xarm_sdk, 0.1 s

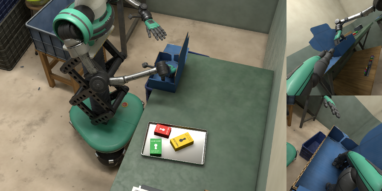R 456 -36 867, 1 1 -100, -2 100 1, 50, tips 15 14 124, 21 79 125, 4 79 125, -12 80 121, -28 82 109. L 268 242 856, 35 -43 -83, -66 52 -54, 31, tips 56 -104 75, 27 -144 96, 4 -155 100, -18 -145 97, -40 -123 85. Base. Camera 921 -1360 2409, -27 58 -77, 92 39 -3
right.set_servo_cartesian([455.9, -36.2, 867.2, 179.6, 0.7, -178.7])
right.set_gripper_position(442)
right.move_thumb(15.0, 14.2, 124.0)
right.move_index(20.9, 79.3, 125.4)
right.move_middle(4.0, 78.9, 125.3)
right.move_ring(-12.3, 79.6, 121.2)
right.move_little(-27.6, 81.7, 109.1)
left.set_servo_cartesian([268.3, 242.1, 855.9, -146.9, -5.7, -131.6])
left.set_gripper_position(272)
left.move_thumb(55.8, -103.8, 74.6)
left.move_index(26.5, -143.8, 96.3)
left.move_middle(4.5, -155.3, 100.1)
left.move_ring(-18.0, -145.1, 97.3)
left.move_little(-40.1, -122.9, 85.0)
base.move(0.0, 0.0, 0.0)

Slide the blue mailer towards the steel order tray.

right.set_servo_cartesian([455.2, -36.7, 853.8, 180.2, 0.3, -178.7])
right.set_gripper_position(443)
right.move_thumb(14.9, 17.2, 125.0)
right.move_index(20.6, 85.1, 126.0)
right.move_middle(4.0, 79.7, 125.7)
right.move_ring(-12.3, 79.7, 121.2)
right.move_little(-27.4, 81.6, 108.7)
left.set_servo_cartesian([269.8, 242.2, 854.9, -147.0, -5.9, -131.9])
left.set_gripper_position(274)
left.move_thumb(54.9, -104.1, 74.5)
left.move_index(26.5, -143.7, 96.4)
left.move_middle(4.5, -155.5, 100.1)
left.move_ring(-17.9, -144.4, 97.3)
left.move_little(-39.9, -122.5, 85.4)
